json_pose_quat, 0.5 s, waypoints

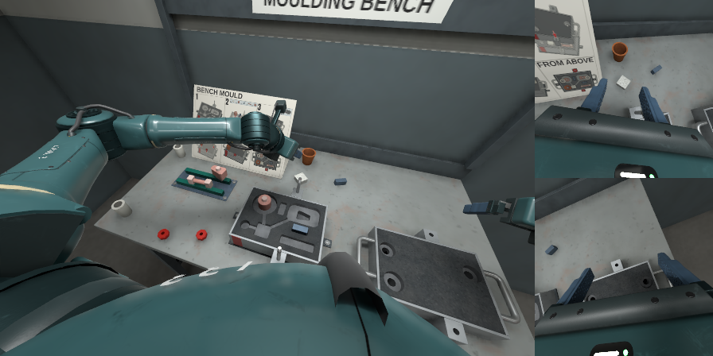R 460 -382 223, 57 -9 -82, -14 -99 1, 110. L 559 110 203, 66 -25 -71, -36 -93 -1, 56. Base. Camera 103 26 583, 63 22 -74, 33 -95 0
{"right": {"position": [0.460, -0.382, 0.223], "rotation": [0.025, 0.951, -0.065, 0.301], "gripper": 0.110}, "left": {"position": [0.559, 0.110, 0.203], "rotation": [0.067, 0.908, -0.170, 0.378], "gripper": 0.056}, "base": [0.000, 0.000, 0.000]}

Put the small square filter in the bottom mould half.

{"right": {"position": [0.469, -0.360, 0.216], "rotation": [0.024, 0.951, -0.063, 0.303], "gripper": 0.070}, "left": {"position": [0.553, 0.128, 0.215], "rotation": [0.068, 0.909, -0.165, 0.377]}}
